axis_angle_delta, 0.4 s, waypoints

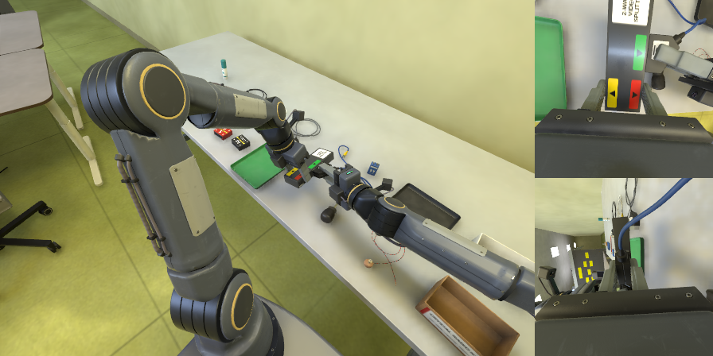R 502 246 910, 36 89 -27, 0 -29 -96, 19. L 452 302 901, 27 -31 -91, -10 -95 29, 55. Camera 32 53 1437, 49 43 -76, 66 -75 0

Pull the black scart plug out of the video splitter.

right position: -0.2 -1.1 0.5; rotation: 0.13 -0.41 -0.90 1.6; gripper: 0.0
left position: 0.0 0.0 0.0; rotation: 0.98 -0.04 0.18 0.2; gripper: 3.9
